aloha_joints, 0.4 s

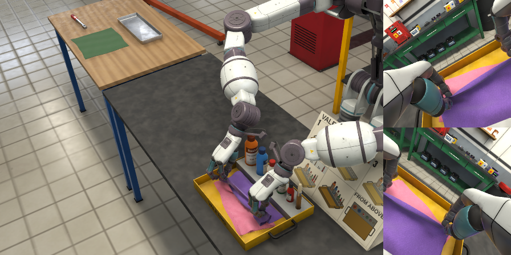R joints 91 21 -104 79 45 -57 77, 828 19 72, 2 -1 -100, 100 1 2, 4, tips 17 57 152, 30 69 155, 6 93 154. L joints 84 43 -94 85 46 -50 61, 825 224 56, 2 -1 -100, -100 -1 -2, 0, tips 22 -52 152, 30 -70 154, 6 -67 152. Torso joints 556. Base. Camera 1509 1013 1288, -38 -68 -63, -83 55 -9
[1.466, 0.751, -1.649, 1.476, 0.801, -0.864, 1.061, 0.00, 0.022, -0.052, 0.152, 0.030, -0.070, 0.154, 0.006, -0.067, 0.152, 1.589, 0.362, -1.811, 1.382, 0.791, -1.002, 1.342, 0.03, 0.017, 0.057, 0.152, 0.030, 0.069, 0.155, 0.006, 0.093, 0.154, 0.556, 0.000, 0.000, 0.000]

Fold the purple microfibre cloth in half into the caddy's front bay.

[1.434, 0.711, -1.633, 1.422, 0.723, -0.871, 1.145, 0.00, 0.023, -0.059, 0.149, 0.029, -0.062, 0.151, 0.006, -0.066, 0.152, 1.546, 0.331, -1.811, 1.258, 0.773, -0.882, 1.252, 0.00, 0.023, 0.066, 0.149, 0.029, 0.059, 0.151, 0.006, 0.094, 0.154, 0.556, 0.000, 0.000, 0.000]
